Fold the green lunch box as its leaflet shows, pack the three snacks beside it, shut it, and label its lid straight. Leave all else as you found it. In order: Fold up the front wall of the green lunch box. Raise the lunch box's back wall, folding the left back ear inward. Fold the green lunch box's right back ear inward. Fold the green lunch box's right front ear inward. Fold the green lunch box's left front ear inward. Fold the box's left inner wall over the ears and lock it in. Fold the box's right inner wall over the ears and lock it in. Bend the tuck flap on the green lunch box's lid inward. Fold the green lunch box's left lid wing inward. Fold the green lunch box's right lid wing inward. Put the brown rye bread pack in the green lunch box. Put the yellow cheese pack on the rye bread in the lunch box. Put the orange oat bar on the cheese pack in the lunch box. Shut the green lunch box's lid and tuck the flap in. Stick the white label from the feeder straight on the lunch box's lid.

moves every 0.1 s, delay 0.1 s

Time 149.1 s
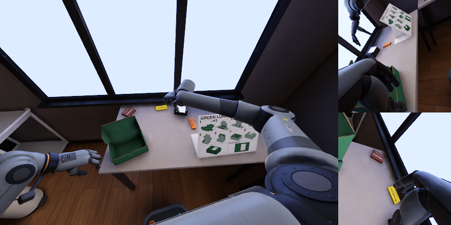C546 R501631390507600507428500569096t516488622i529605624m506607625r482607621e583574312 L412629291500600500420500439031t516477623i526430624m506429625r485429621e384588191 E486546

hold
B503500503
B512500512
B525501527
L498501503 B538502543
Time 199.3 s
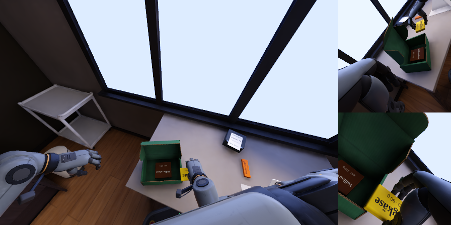C546 R521661294505600504497497600054t516510623i527580624m506581624r484582621e607593266 L412629291499600500420500439031t516477623i526430624m506429625r485429621e384588191 E486546

R444501500e450544508
R447503506500498500500e450534510
R455506520e458522515
R465510533e468511518
R477521533e478505514
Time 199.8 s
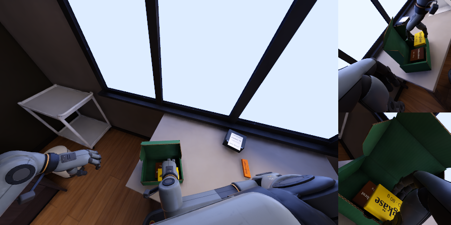C546 R492663297506600504495497600054t516510623i527580624m506581624r484582621e581615272 L413629291500600500420500439031t516477623i526430624m506429625r485429621e384588191 E486546

R487531525e487503508
R495534513500500501500e493502502
R500532504e497502499
R501526500
R501517500
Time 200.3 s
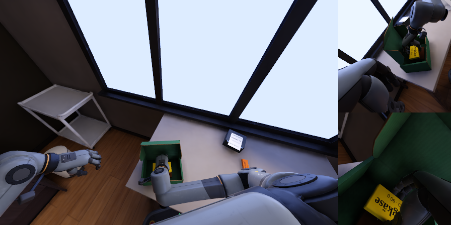C546 R485679308506600503495497600054t516510623i527580624m506581624r484582621e573617275 L412629291500600500420500439031t516477623i526430624m506429625r485429621e384588191 E486546

R501508500
R501503500
hold
hold
R500500500
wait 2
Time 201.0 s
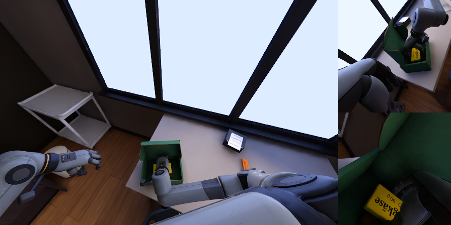C546 R485683308505600503495497600054t516510623i527580624m506581624r484582621e572617275 L412629291500600500420500439031t516477623i526430624m506429625r485429621e384588191 E486546

hold
Rt501506500i500497500m500499500
Rt500501500i500499500m500499500r500499500
R501501500t500499500i500501500m500501500r500501500
Rt500498500i500502500m500502500r500502500
Rt500498500i500502500m500503500r500503500
R500500499t500497500i500503500m500503500r500503500
Rt500495500i500503500m500503500r500503500
Rt500495500
Rt500496500m500501500
